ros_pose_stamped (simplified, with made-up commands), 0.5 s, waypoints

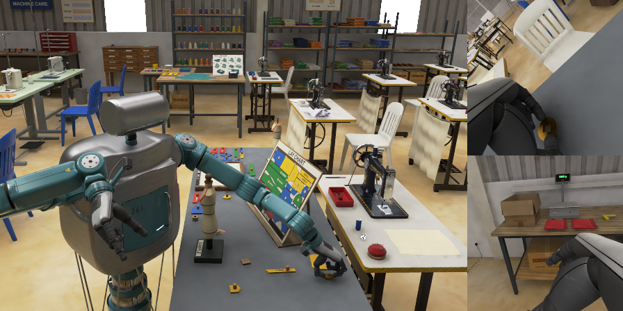R 487 -315 358, 65 30 -70, 44 -90 3, 63, tips 15 -6 125, 15 100 126, 6 44 74. L 683 322 4, 0 0 -100, -76 -66 0, 14, tips 17 -26 107, 18 -66 108, 6 -43 69. Base. Camera 1171 -808 854, -59 74 -33, 78 63 1
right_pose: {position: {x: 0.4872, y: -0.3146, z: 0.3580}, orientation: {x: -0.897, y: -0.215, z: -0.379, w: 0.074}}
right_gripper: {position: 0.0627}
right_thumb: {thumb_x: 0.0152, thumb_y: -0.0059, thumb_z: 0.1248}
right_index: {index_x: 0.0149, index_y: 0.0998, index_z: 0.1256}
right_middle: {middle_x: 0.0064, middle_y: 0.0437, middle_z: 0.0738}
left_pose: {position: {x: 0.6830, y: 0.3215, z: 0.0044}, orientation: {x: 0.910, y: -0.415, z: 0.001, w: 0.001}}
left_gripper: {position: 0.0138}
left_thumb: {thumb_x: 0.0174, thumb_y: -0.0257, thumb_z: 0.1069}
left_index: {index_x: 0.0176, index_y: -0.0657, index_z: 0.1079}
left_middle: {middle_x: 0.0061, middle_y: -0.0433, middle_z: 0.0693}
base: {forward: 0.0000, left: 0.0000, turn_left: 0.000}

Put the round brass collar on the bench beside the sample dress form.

right_pose: {position: {x: 0.4874, y: -0.3145, z: 0.3579}, orientation: {x: -0.897, y: -0.215, z: -0.379, w: 0.074}}
right_gripper: {position: 0.0628}
right_thumb: {thumb_x: 0.0152, thumb_y: -0.0060, thumb_z: 0.1248}
right_index: {index_x: 0.0150, index_y: 0.0994, index_z: 0.1258}
right_middle: {middle_x: 0.0065, middle_y: 0.0433, middle_z: 0.0730}
left_pose: {position: {x: 0.6781, y: 0.3181, z: 0.0311}, orientation: {x: 0.910, y: -0.415, z: 0.001, w: 0.001}}
left_gripper: {position: 0.0000}
left_thumb: {thumb_x: 0.0171, thumb_y: -0.0284, thumb_z: 0.1057}
left_index: {index_x: 0.0185, index_y: -0.0605, index_z: 0.1059}
left_middle: {middle_x: 0.0061, middle_y: -0.0433, middle_z: 0.0654}
base: {forward: -0.0001, left: 0.0001, turn_left: 0.000}
